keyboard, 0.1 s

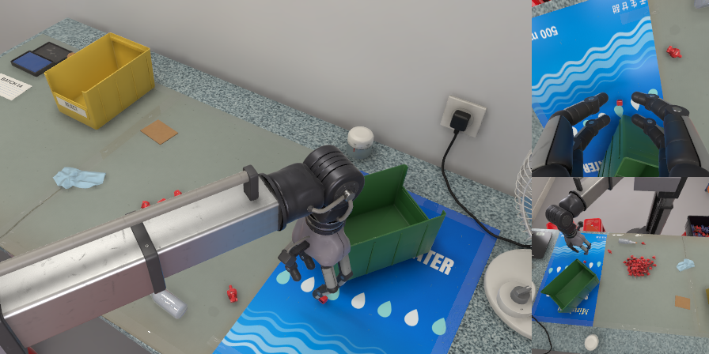R 88 788 517, -4 100 -3, -69 0 72, 32, tips 18 -24 146, 18 24 147, -18 24 147, -18 -24 147. Camera 899, 0 72 70, 100 0 0

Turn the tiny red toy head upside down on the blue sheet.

> f11 x1
